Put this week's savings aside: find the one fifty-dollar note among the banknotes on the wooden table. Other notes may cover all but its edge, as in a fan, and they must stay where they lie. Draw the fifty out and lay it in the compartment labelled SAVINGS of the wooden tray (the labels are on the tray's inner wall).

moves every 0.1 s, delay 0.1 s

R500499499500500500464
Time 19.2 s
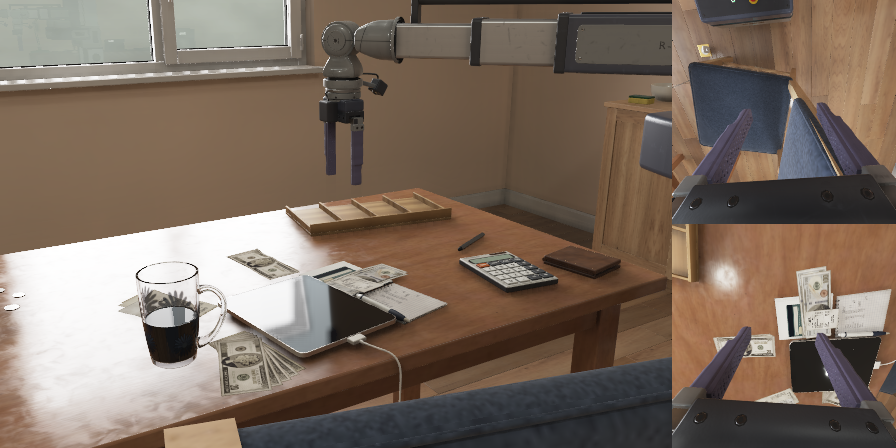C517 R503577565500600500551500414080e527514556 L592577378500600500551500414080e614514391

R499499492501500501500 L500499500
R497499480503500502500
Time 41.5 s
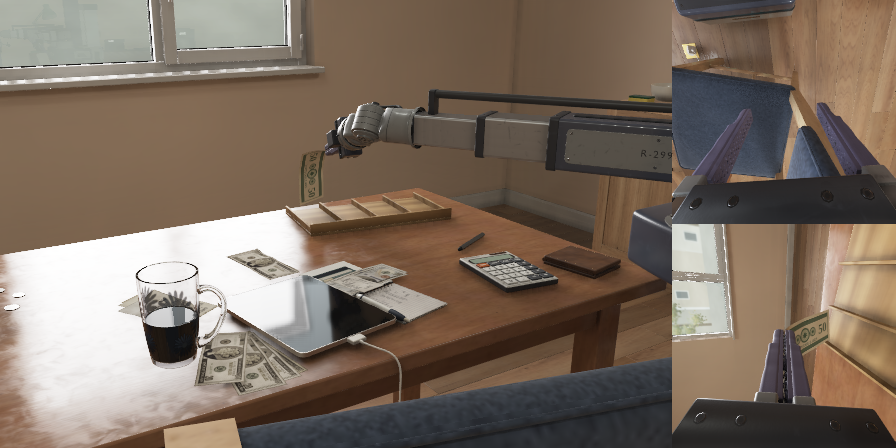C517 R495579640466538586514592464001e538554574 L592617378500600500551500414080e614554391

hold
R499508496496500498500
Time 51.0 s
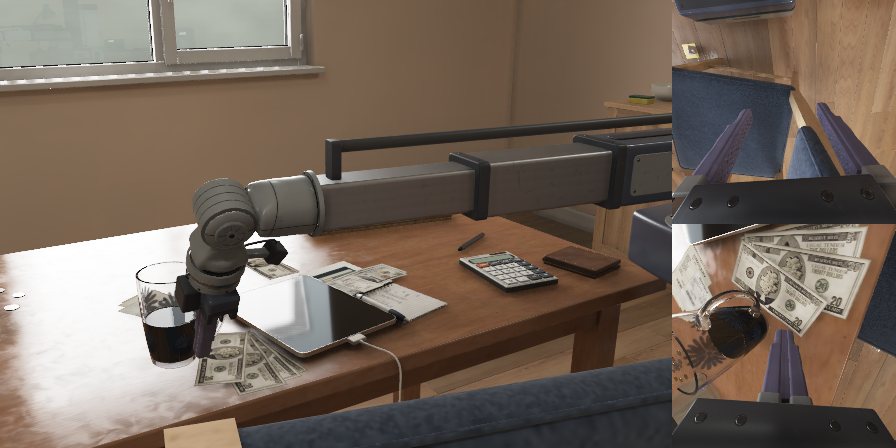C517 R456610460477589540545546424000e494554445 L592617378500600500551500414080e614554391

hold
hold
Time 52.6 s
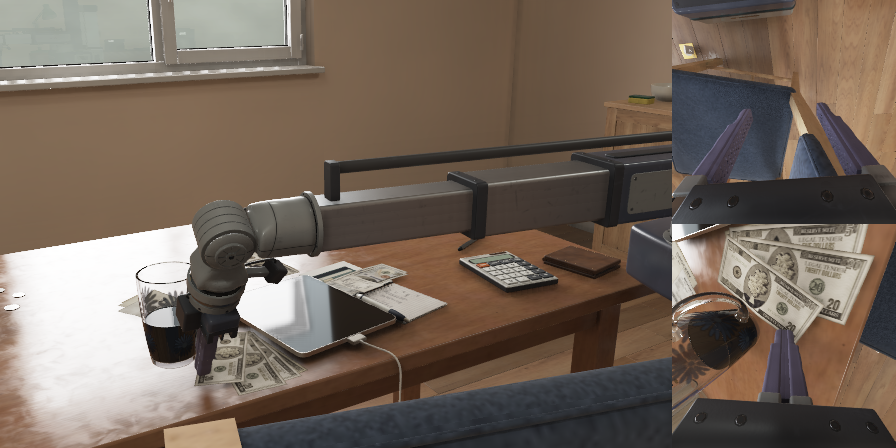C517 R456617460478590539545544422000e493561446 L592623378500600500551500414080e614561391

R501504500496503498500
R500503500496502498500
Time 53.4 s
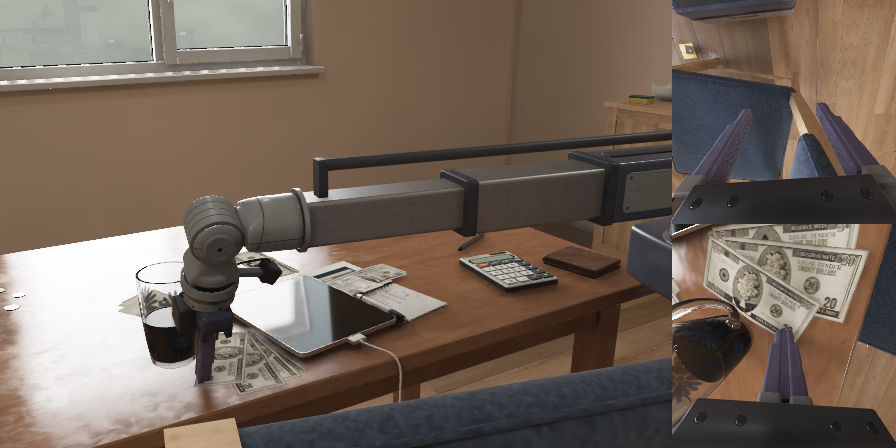C517 R456619460484593532543536417000e490561449 L592623378500600500551500414080e614561391

R504500498499499500500
R507500495499498500500
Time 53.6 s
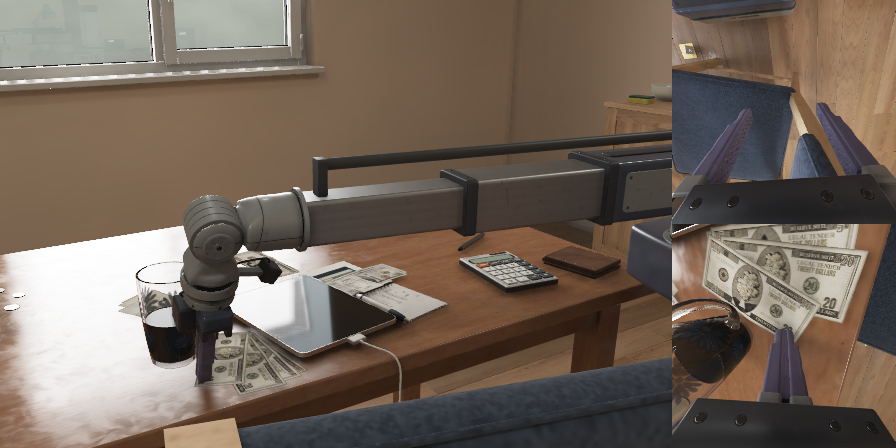C517 R456619460484594531543535417000e490561450 L592623378500600500551500414080e614561391

R510500493500497500500
R511500491500496499500 L500500500
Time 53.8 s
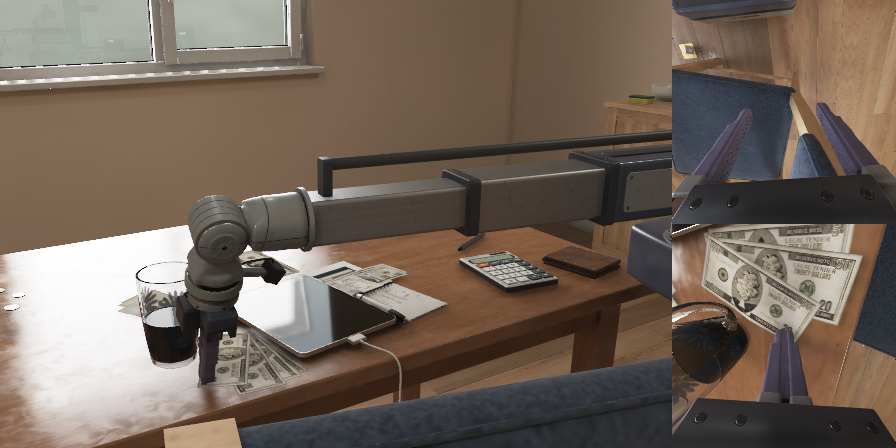C517 R457619459483594530544535417000e491561450 L592623378500600500551500414080e614561391

R512500491500495499500
R512500490500495500500
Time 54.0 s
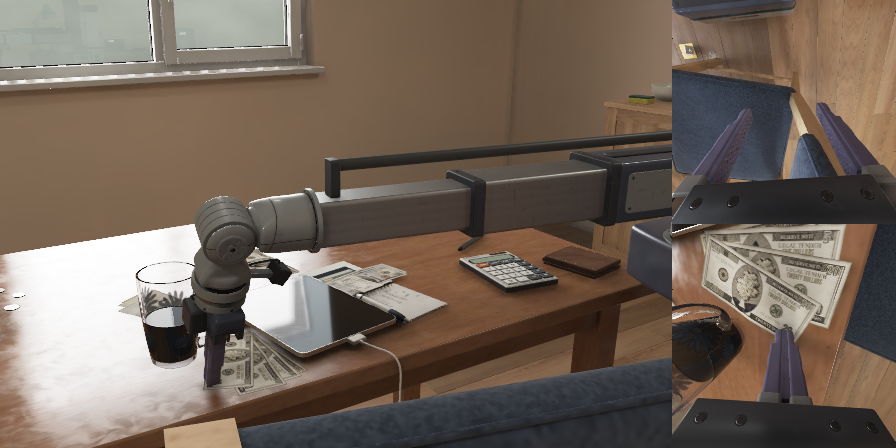C517 R460619458483594530547535419000e493561449 L592623378500600500551500414080e614561391

R512500490500496500500
R509499493501497500500
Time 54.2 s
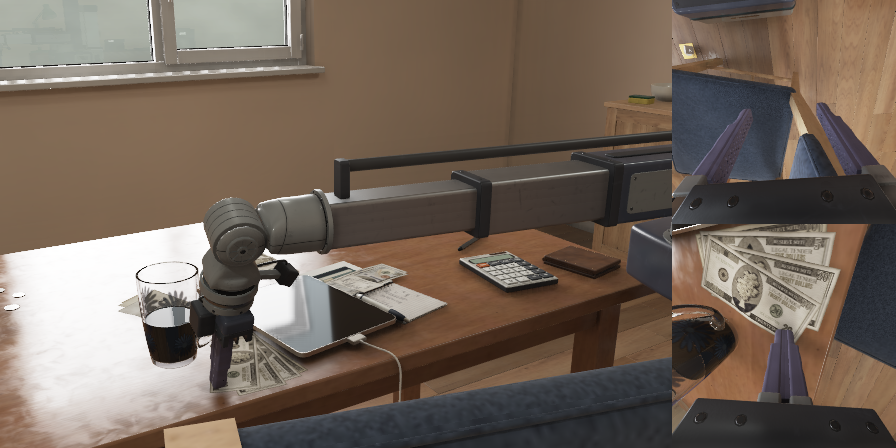C517 R462619456482594530550535420000e496561447 L592623378500600500551500414080e614561391

R506498496501498501500
R503497497502499502500
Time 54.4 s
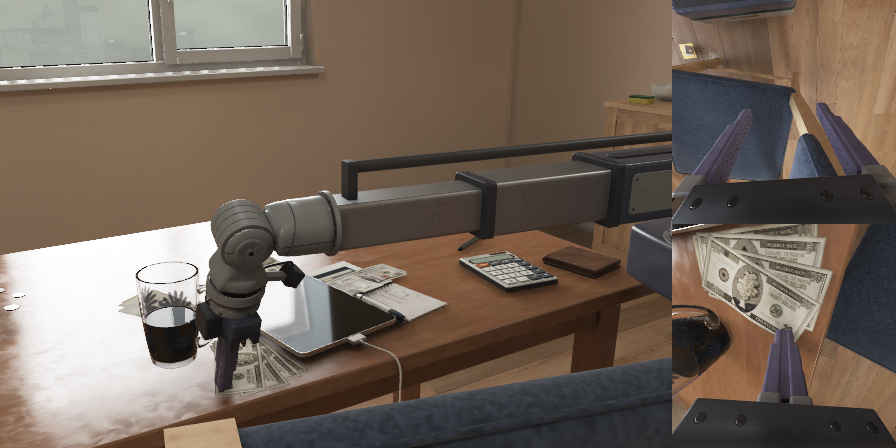C517 R464619455481593530551536422000e498561446 L592623378500600500551500414080e614561391

R502496499503499502500
R501495499504500502500
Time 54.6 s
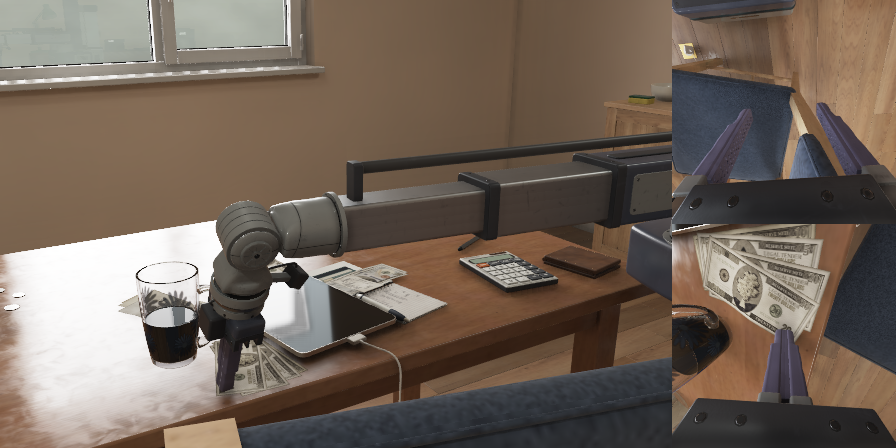C517 R464619454479592532551538423000e500561444 L592623378500600500551500414080e614561391

R501495499504500503500
R502491497507500505500
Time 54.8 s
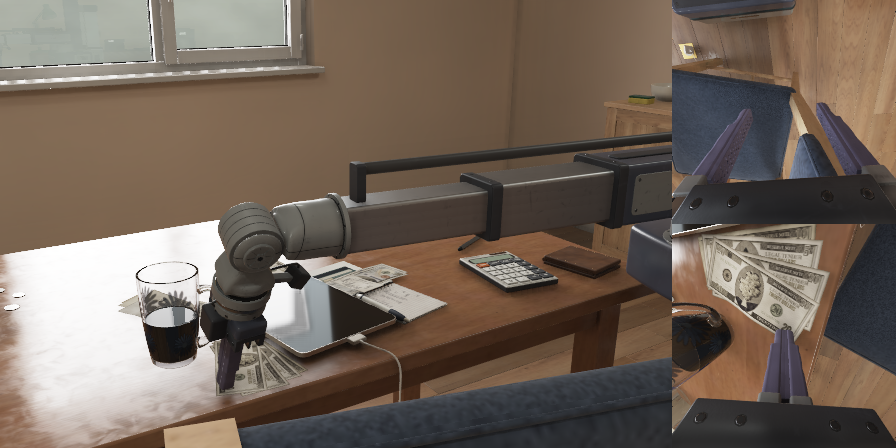C517 R464618454478591534550540424000e501561444 L592623378500600500551500414080e614561391

R504487495510500507500
R505481492514500509500
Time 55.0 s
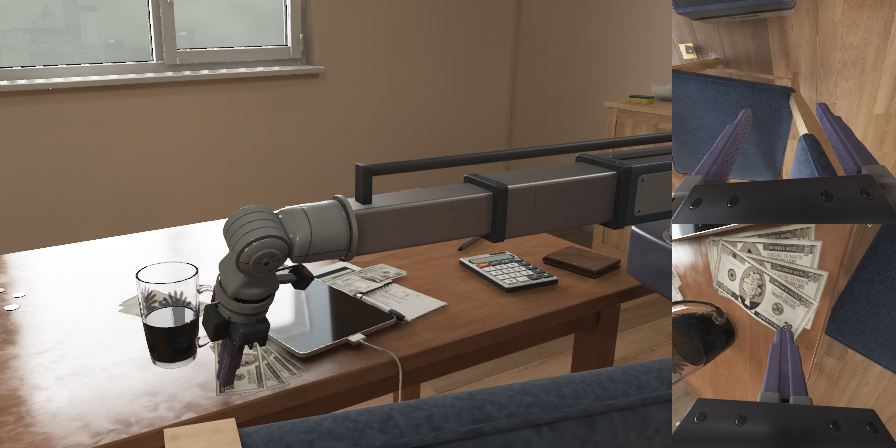C517 R465616453475589538549546426000e502561442 L592623378500600500551500414080e614561391

R505477492516500510500
R506473490517500510500
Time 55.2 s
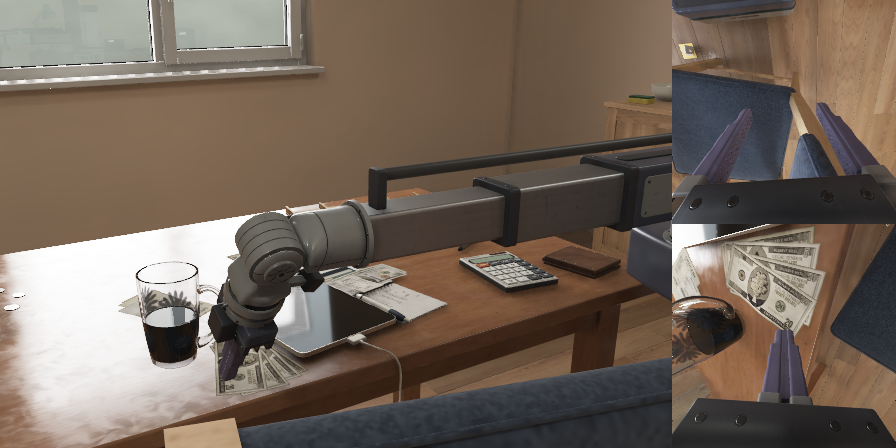C517 R466613452469583547545556431000e506561436 L592623378500600500551500414080e614561391

R506472491516500510500
R505474492514500509500
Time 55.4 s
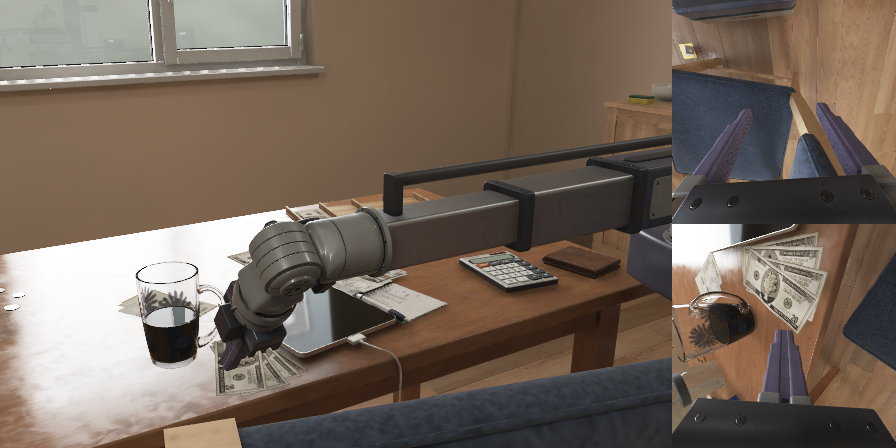C517 R467607450463574556541567438000e510561429 L592623378500600500551500414080e614561391

R503479494511500507500
R502487497506500504500
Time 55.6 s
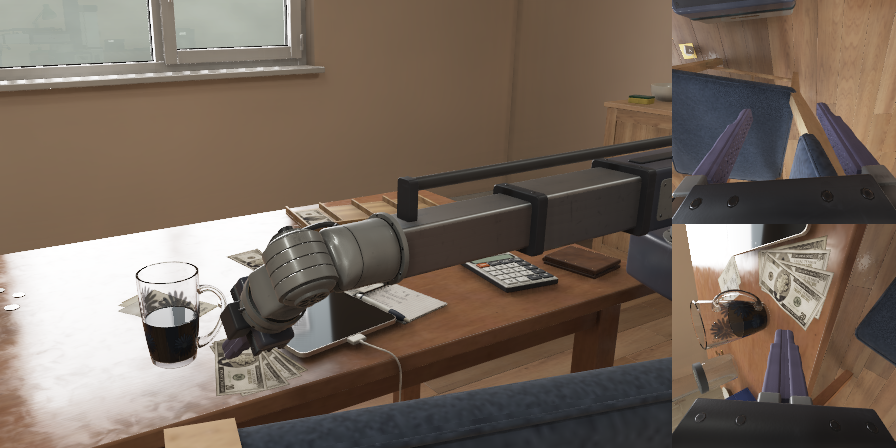C517 R468603448459567562537575445000e514561424 L592623378500600500551500414080e614561391

R501494499
hold
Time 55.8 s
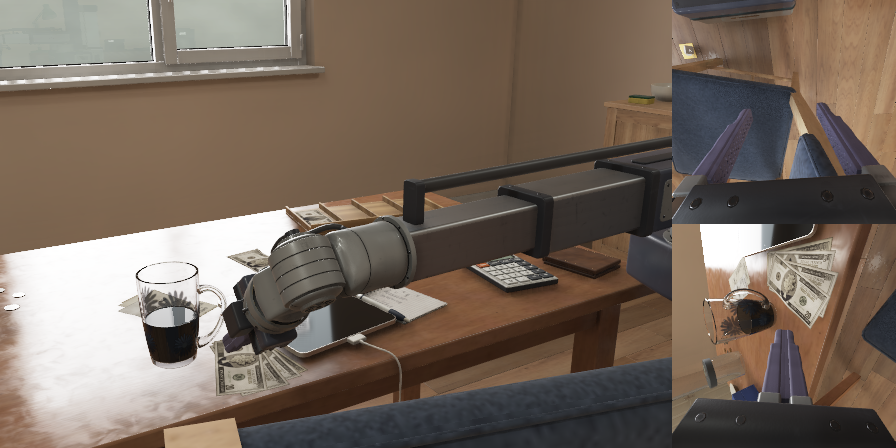C517 R468601448458563565535577447000e515561421 L592623378500600500551500414080e614561391

hold
hold
R500499501500500500500
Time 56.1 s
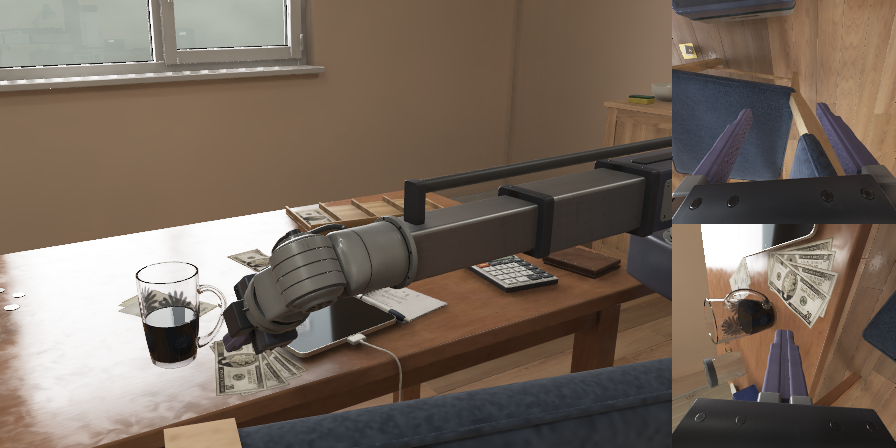C517 R468600448457563565535577447000e515561421 L592623378500600500551500414080e614561391

R501498500500500501514
R503494496502500502500
R505489491505500503533
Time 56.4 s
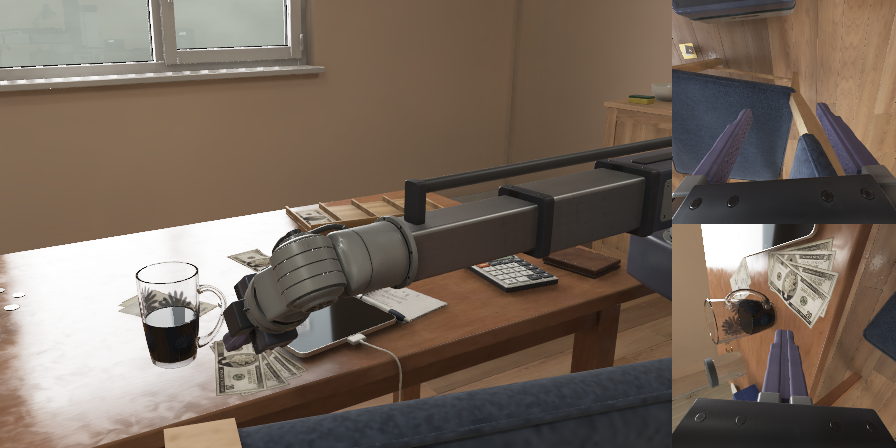C517 R468600447457562565534578448000e516561420 L592623378500600500551500414080e614561391

R507485487507500504500
R509483487508500505537
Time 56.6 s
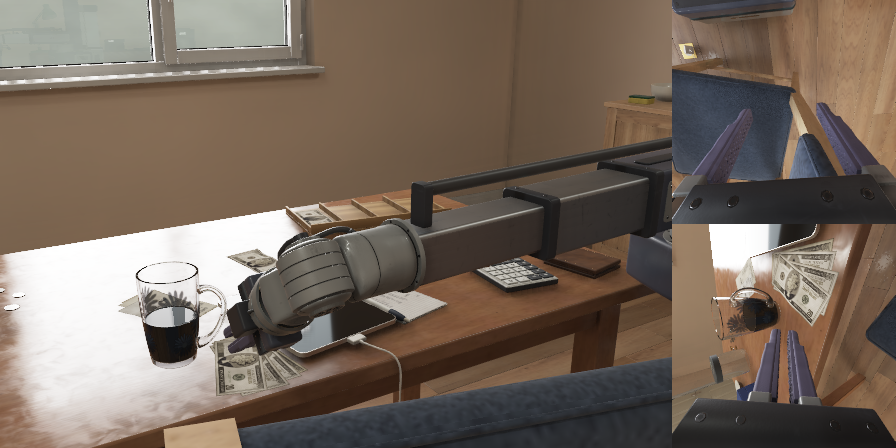C517 R469598445456559567533581451013e517561419 L592623378500600500551500414080e614561391

R508483488507500505500
R507486489506500504500
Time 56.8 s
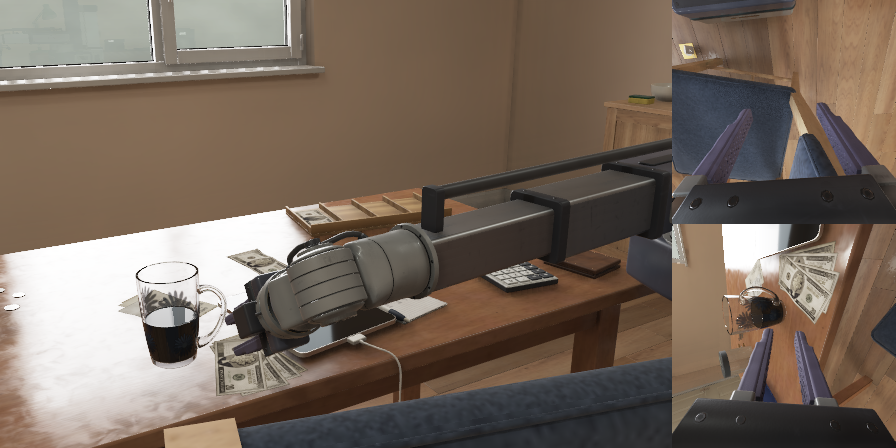C517 R471595442453554570530584455031e520561415 L592623378500600500551500414080e614561391

R504491493504500502500
hold
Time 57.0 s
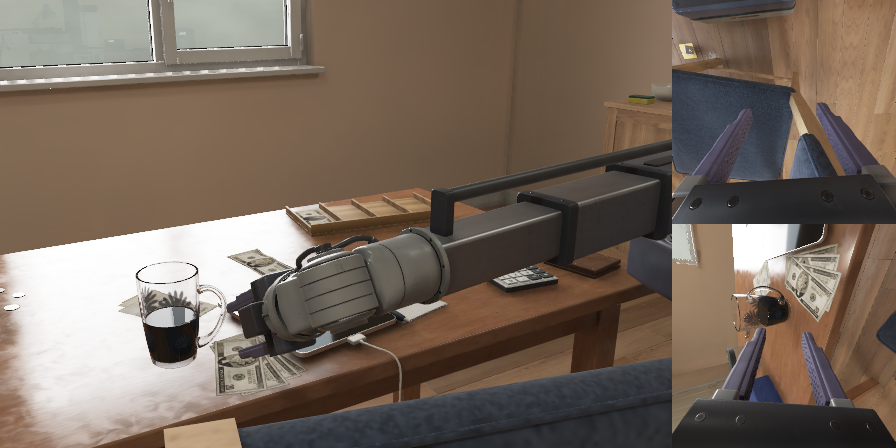C517 R472592440452550572528587458045e522561411 L592623378500600500551500414080e614561391

R500498501
hold
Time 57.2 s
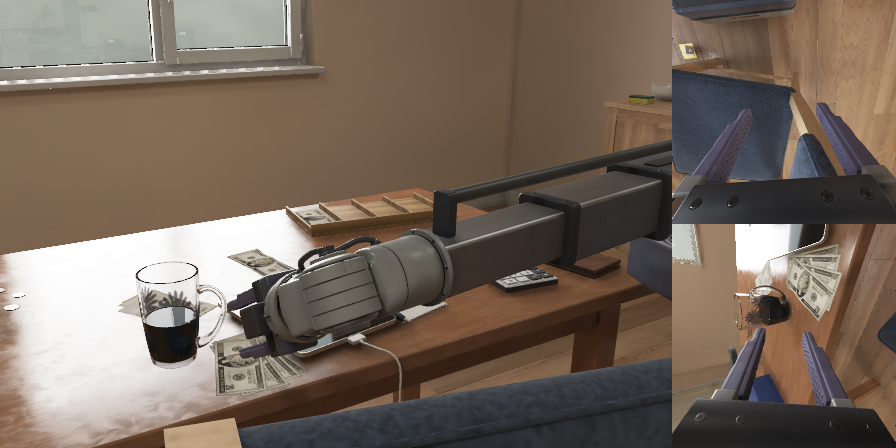C517 R472592440452549573527587459045e522561410 L592623378500600500551500414080e614561391

hold
hold
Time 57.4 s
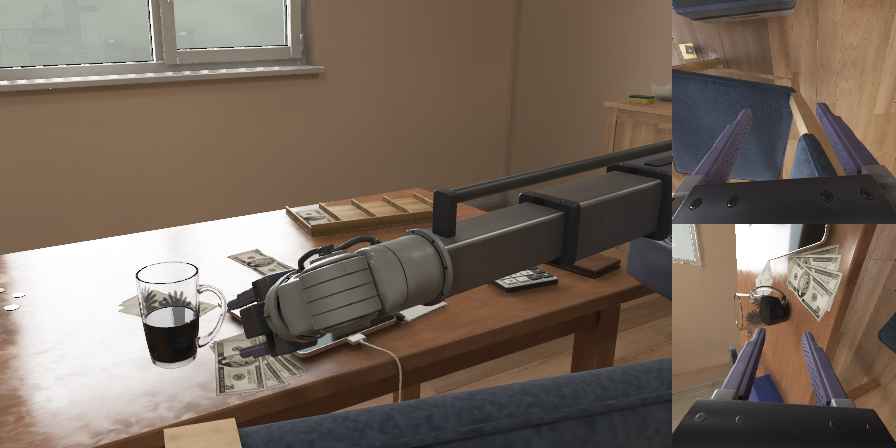C517 R472592440452549573527587459045e522561410 L592623378500600500551500414080e614561391

hold
hold
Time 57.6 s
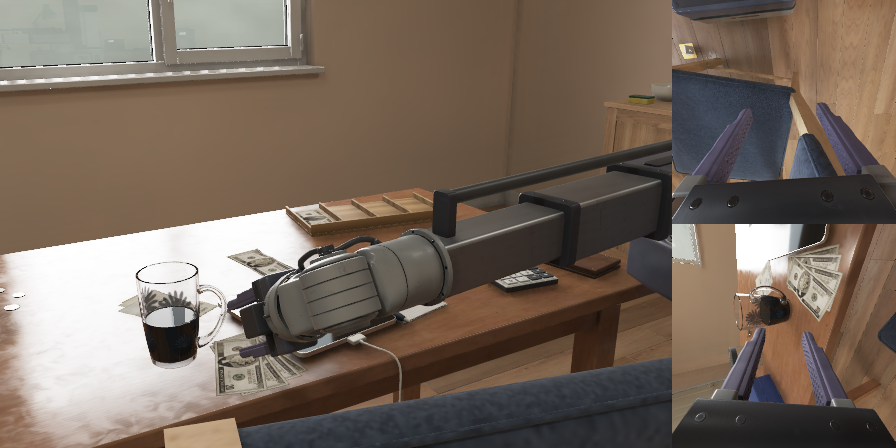C517 R472592440452549573527587459045e522561410 L592623378500600500551500414080e614561391

hold
hold
